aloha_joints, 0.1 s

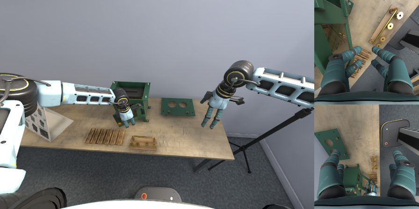R joints 103 58 -105 112 -83 78 61, 451 -208 357, 3 10 -99, -99 15 -1, 112, tips 19 -66 131, 19 66 131, -19 66 131, -19 -66 131. L joints 95 37 -127 94 -88 56 -96, 475 196 191, 0 0 -100, -87 -50 0, 22, tips 18 19 131, 19 -19 131, -19 -19 131, -19 19 131. Torso joints 849. Base. Camera 131 4 784, 64 4 -77, 6 -100 0
[1.660, 0.653, -2.214, 1.638, -1.534, 0.980, -1.667, 0.20, 0.018, 0.019, 0.131, 0.019, -0.019, 0.131, -0.019, -0.019, 0.131, -0.019, 0.019, 0.131, 1.795, 1.014, -1.831, 1.954, -1.448, 1.363, 1.060, 1.00, 0.019, -0.066, 0.131, 0.019, 0.066, 0.131, -0.019, 0.066, 0.131, -0.019, -0.066, 0.131, 0.849, 0.000, 0.000, 0.000]

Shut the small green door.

[1.641, 0.670, -2.194, 1.555, -1.498, 0.995, -1.981, 0.20, 0.018, 0.019, 0.131, 0.019, -0.019, 0.131, -0.019, -0.020, 0.131, -0.019, 0.020, 0.131, 1.845, 1.073, -1.819, 1.908, -1.439, 1.503, 0.842, 1.00, 0.019, -0.066, 0.131, 0.019, 0.066, 0.131, -0.019, 0.066, 0.132, -0.019, -0.066, 0.131, 0.849, 0.000, 0.000, 0.000]
